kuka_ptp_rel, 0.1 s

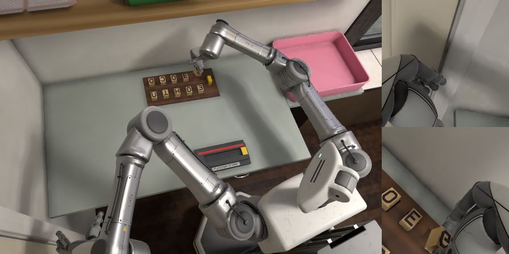R joints 92 22 -57 53 -119 88 -133, 748 36 91, -17 -5 -98, 98 -4 -17, 14, tips 15 30 134, 17 73 135, 7 48 68, -11 46 60. L joints 109 42 79 125 -66 -97 -29, 269 654 236, 74 4 -67, 13 -99 8, 104, tips 9 10 133, 25 -112 135, 6 -113 135, -11 -113 131. Torso joints 603. Base. Camera 69 463 1137, 37 -24 -90, -41 -91 7

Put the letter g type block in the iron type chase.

R: PTP_REL {A1 -0.06, A2 0.13, A3 0.00, A4 0.22, A5 0.02, A6 0.05, A7 0.07}
R: GRIP(0.4)
